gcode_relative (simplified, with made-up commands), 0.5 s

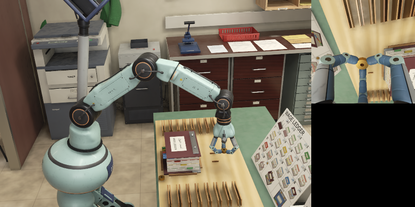R 572 -156 145, 2 0 -100, -77 63 -1, 21, tips 0 -21 132, 15 9 132, -16 8 132. Base. Camera 296 -1515 1058, 0 90 -44, 100 -2 -5

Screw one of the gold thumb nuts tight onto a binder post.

G91 G1 X-87.9 Y72.9 Z0.9 A-0.1 B-0.1 C11.2 S6.4
M100 (thumb) 0.0 1.0 -1.0
M100 (index) -2.0 -1.1 -1.0
M100 (middle) 1.0 -1.1 -1.0
